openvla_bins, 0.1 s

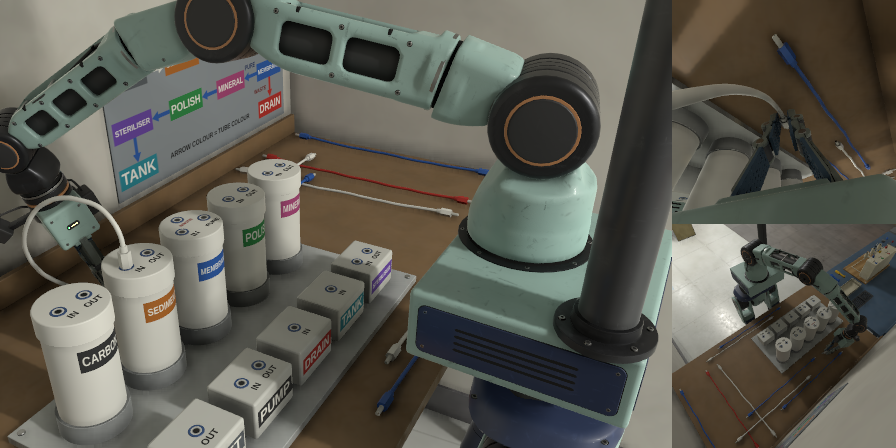R -354 94 1055, 26 73 63, -62 -38 69, 14. Base. Camera 626, 1 -88 -48

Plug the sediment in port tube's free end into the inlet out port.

122 133 107 125 138 137 1 128 128 128
